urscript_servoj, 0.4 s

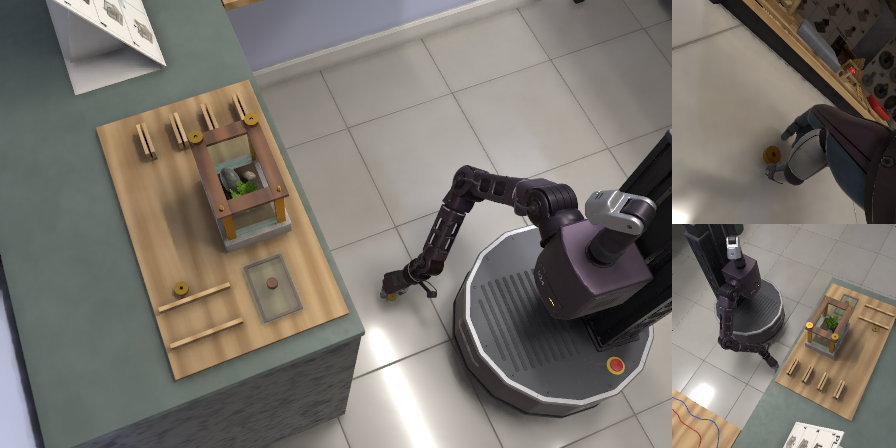R joints 14 46 -69 85 -11 -38 89, 378 -234 31, 0 1 -100, 100 -10 0, 24, tips 12 14 104, 12 65 106, 5 36 62, -8 33 56, -18 33 50. Torso joints 101. Base. Camera 797 365 2066, -14 -39 -91, -95 30 2
servoj([0.2513, 0.8032, -1.1959, 1.4756, -0.1982, -0.6718, 1.5551])
rq_move(179)
set_thumb([0.012, 0.014, 0.104])
set_index([0.012, 0.065, 0.106])
set_middle([0.005, 0.036, 0.062])
set_ring([-0.008, 0.033, 0.056])
set_little([-0.018, 0.033, 0.050])
set_torso([0.101])
set_base([0.000, 0.000, 0.0000])

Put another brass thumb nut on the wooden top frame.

servoj([0.2401, 0.7619, -1.1842, 1.3948, -0.2341, -0.6275, 1.5714])
rq_move(177)
set_index([0.012, 0.064, 0.106])
set_middle([0.005, 0.036, 0.063])
set_base([0.000, 0.000, 0.0001])
